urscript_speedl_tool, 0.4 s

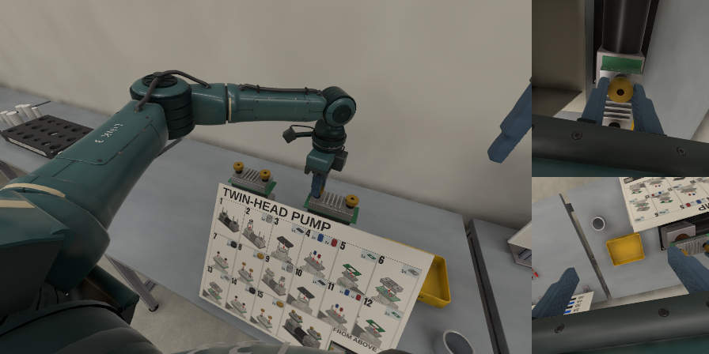R 294 129 170, 0 100 0, -88 0 48, 110. L 131 387 420, 0 100 0, 52 0 85, 29. Base. Head 29 40. Camera 605, 0 64 76, 100 0 0

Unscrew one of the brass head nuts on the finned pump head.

speedl(in_tool([0.000, 0.000, 0.000, 0.00, 0.00, 0.00]), a=5) # right
rq_move(0) # right
speedl(in_tool([0.001, 0.000, -0.001, -0.02, 0.00, -2.05]), a=5) # left
rq_move(255) # left
set_base([0.000, 0.000, 0.000])
set_head([0.00, 0.00])
